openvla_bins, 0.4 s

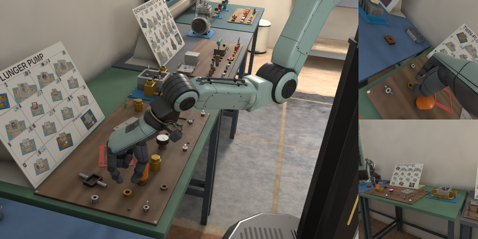R -132 146 952, -5 87 49, -100 -2 -8, 6, tips 20 38 149, 21 75 150, 8 52 90, -13 48 79. Base. Camera 1458, 6 -88 -48

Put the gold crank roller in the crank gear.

127 141 133 128 128 128 14 128 128 128 128 128 128 128 128 128 128 128 128 128 128 128
